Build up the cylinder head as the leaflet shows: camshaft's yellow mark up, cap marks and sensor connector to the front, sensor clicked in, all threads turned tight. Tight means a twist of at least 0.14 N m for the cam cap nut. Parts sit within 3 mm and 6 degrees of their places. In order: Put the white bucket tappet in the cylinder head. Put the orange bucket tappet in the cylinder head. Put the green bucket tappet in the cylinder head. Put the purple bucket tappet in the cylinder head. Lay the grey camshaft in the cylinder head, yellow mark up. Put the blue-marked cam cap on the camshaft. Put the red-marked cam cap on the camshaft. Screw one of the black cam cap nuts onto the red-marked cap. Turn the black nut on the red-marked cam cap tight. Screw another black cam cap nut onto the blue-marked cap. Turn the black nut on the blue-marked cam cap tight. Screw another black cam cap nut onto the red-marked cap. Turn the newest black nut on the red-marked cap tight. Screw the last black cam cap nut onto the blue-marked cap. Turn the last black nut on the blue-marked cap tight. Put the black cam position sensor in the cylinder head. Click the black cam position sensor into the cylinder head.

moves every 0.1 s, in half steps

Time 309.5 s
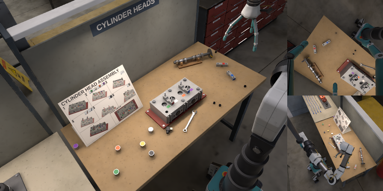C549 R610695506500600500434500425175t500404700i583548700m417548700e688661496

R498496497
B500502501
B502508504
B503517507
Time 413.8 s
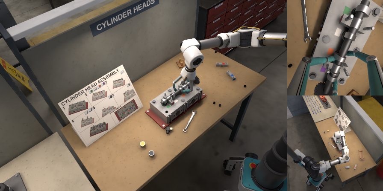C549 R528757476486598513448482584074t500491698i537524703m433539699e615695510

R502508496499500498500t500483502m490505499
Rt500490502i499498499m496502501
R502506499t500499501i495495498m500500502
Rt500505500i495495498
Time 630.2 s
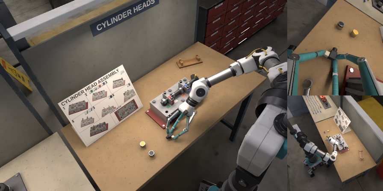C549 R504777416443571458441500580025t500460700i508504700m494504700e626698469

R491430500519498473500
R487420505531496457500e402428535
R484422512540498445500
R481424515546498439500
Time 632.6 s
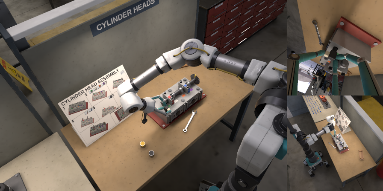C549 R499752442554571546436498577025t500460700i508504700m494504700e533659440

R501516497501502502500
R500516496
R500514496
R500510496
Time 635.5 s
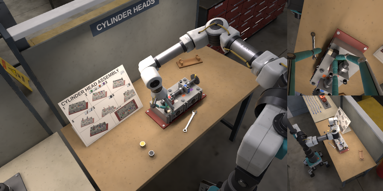C549 R501750442517597515436499577035t500446700i508505699m492505700e562652465

R519490496464500541500
R512494498475500528500
R505496497486500515500
hold
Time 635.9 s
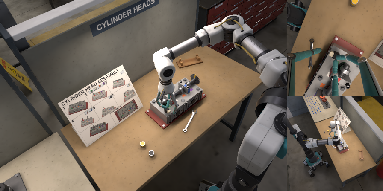C549 R502750441500600501436500577035t500446700i508505699m492505700e580655473

hold
R500498496
hold
hold
R501502497
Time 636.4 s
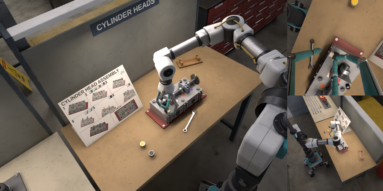C549 R502750440500600500436500577035t500446700i508505699m492505700e581655474

R501508497500498500500
R502514499
R502516499
R501516497
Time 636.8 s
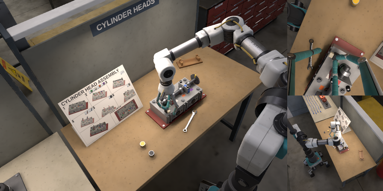C549 R502752441500600500436500577035t500446700i508504699m492504699e581656474

R501518497i500500501
R502522496i499500501
R502526496i498499501
Ri498499501
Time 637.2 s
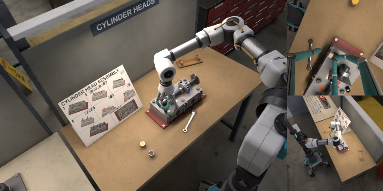C549 R501752441499600500436499577034t500446700i506503698m491503698e581657474

R504524495499500498500i497499501m501501501
R505524497i497500501
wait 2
R505514497i503502502
R505502497i505503503e504494502
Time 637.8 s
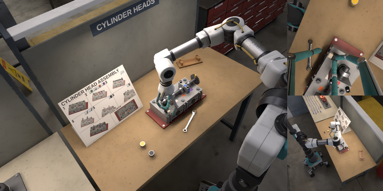C549 R501752441499600500436499577034t500446700i506503698m491503698e581657474

R503492501i506504504
R496484505i506504505
R487488514i505504504
R482498517i501502501
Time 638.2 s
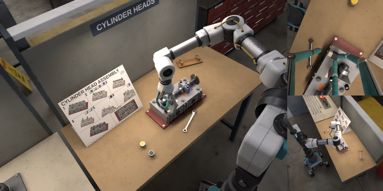C549 R501751442500600500436500577038t500446700i512507703m492504699e581655474

R486514512i497498498
R493524504i496497497
R499528498i497497497
R504522495
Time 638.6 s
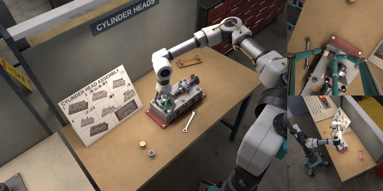C549 R499755444500600500436500577035t500446700i508505700m492504699e579658473

R503514494
hold
hold
hold
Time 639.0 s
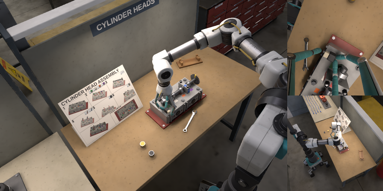C549 R499757444500600500436500577035t500446700i508504699m492504699e579659473

R501498497t500514500
Rt500518500
hold
Rt500508499
Rt500511498i499500500
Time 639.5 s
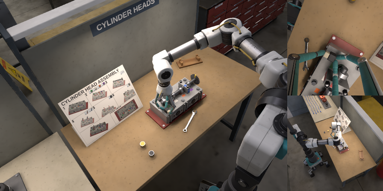C549 R500757443500600500436500577026t500460700i508505699m493505699e579659473

Rt500515498i499499500m500498500
Rt500518498m500497501
Rt500520497i499497500m500496501
Rt500521497i499495500m500494500
Rt500522496i499493500m500492499
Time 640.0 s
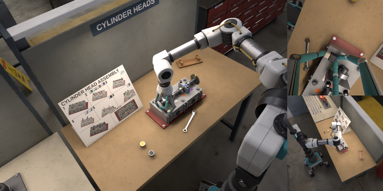C549 R500756443500600500436500577025t500463700i508506701m492506701e579659473

hold
hold
R497494502
R497492502
R497490502
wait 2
Rt500486500i505503500m495503500
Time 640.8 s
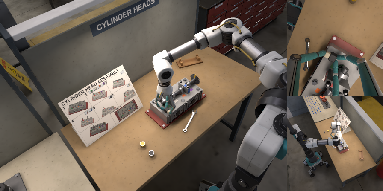C549 R500756443500600500436500577025t500463700i508506701m492506701e580658473

Rt500475501i509505500m491505500
Rt500474501i512507500m488507500
R501498497t500483499i503502500m497502500
Rt500499498i497498499m503498499
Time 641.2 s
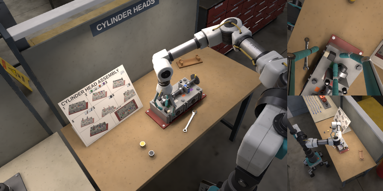C549 R499755444500600500436500577059t500436701i518512701m482512701e580658473

Rt500505499i495496499m506495499
Rt500506500m503497499
hold
hold
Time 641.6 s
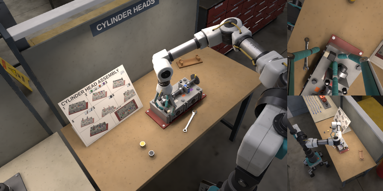C549 R499755444500600500436500577047t500441700i513508700m487507700e580658473

R501486497t500505500i528516500m472516501
R501470497t500499499i539522499m461522500
R501442497t500496500i533519499m467519499
R501420502t500495500m472517498
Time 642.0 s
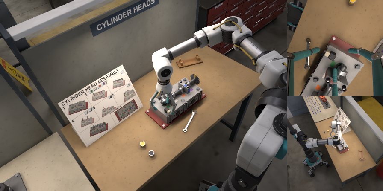C549 R499751443500600500436500577094t500441700i549528700m461522700e580656473

R502394503m476514498
R503380501m481509498e519446501
R501378497m499500500e514440497
R500390496m507496501
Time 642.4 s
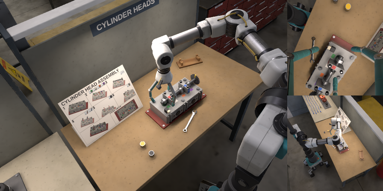C549 R500732444499600500436500577116t500439700i553531700m438536698e583647473

R500418496m508495502
R500442496m505497501
R500468496
hold
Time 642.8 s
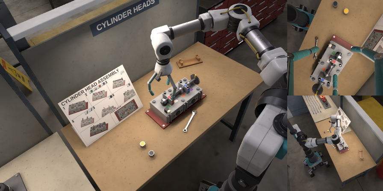C549 R500721444500600500436500577110t500439700i553531700m447531700e583642473

hold
hold
hold
hold
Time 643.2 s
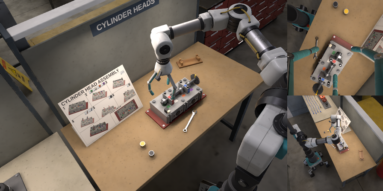C549 R500720444500600500436500577110t500439700i553531700m447531700e583642473

hold
hold
hold
hold
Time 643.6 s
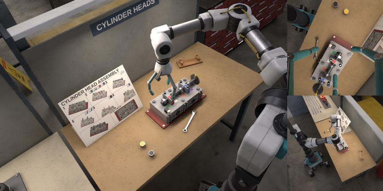C549 R499720444500600500436500577110t500439700i553531700m447531700e583642473

done
